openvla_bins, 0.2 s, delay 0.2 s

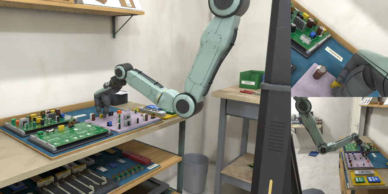R -216 82 1392, -6 97 25, -75 -21 63, 1, tips 19 42 149, 21 71 150, 8 52 89, -13 48 80. Base. Camera 418, 1 -98 -21

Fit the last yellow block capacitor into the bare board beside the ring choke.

128 122 126 128 128 128 1 129 132 126 129 124 126 128 128 126 128 128 126 128 128 128
